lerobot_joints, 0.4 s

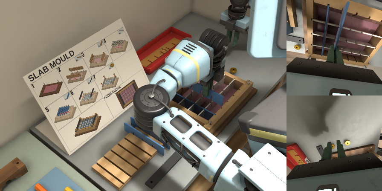R joints 123 46 -83 81 91 -100 -61, 585 -321 99, -1 0 -100, -99 -11 1, 17. L joints 126 10 -85 96 -83 96 -86, 452 -21 107, 0 0 -100, 14 -99 0, 3. Torso joints 370. Base. Camera -92 717 971, 55 -46 -70, -66 -75 -2
{"right_j1.pos": 122.6, "right_j2.pos": 46.2, "right_j3.pos": -83.0, "right_j4.pos": 81.4, "right_j5.pos": 91.0, "right_j6.pos": -99.7, "right_j7.pos": -60.9, "right_grip.pos": 16, "left_j1.pos": 126.0, "left_j2.pos": 10.2, "left_j3.pos": -84.5, "left_j4.pos": 95.6, "left_j5.pos": -83.3, "left_j6.pos": 95.8, "left_j7.pos": -85.8, "left_grip.pos": 3, "t1.pos": 369.8, "forward.pos": 0.0, "left.pos": 0.0, "turn_left.pos": 0.0}

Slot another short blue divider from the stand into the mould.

{"right_j1.pos": 122.6, "right_j2.pos": 46.2, "right_j3.pos": -83.0, "right_j4.pos": 81.4, "right_j5.pos": 91.0, "right_j6.pos": -99.7, "right_j7.pos": -60.9, "right_grip.pos": 16, "left_j1.pos": 125.2, "left_j2.pos": 10.3, "left_j3.pos": -85.1, "left_j4.pos": 96.0, "left_j5.pos": -84.1, "left_j6.pos": 95.2, "left_j7.pos": -85.7, "left_grip.pos": 0, "t1.pos": 369.8, "forward.pos": -0.1, "left.pos": 0.0, "turn_left.pos": 0.0}
